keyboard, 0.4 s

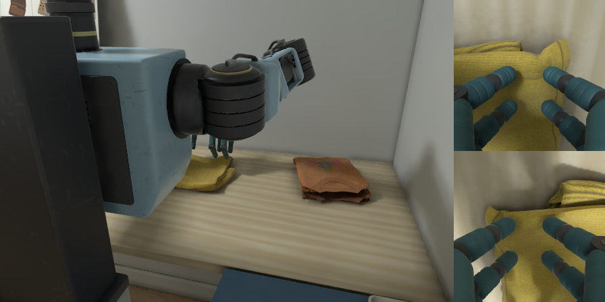R -21 404 985, 3 100 8, -30 9 -95, 23, tips 19 -20 131, 19 20 131, -19 20 131, -19 -20 131. L -146 405 1026, 3 100 9, 30 -9 95, 23, tips 19 20 131, 19 -20 131, -19 -20 131, -19 20 131. Base. Camera 465, -1 38 93, 100 2 0

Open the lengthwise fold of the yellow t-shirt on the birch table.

R> d3 f1 w16 L> d3 f1 w14
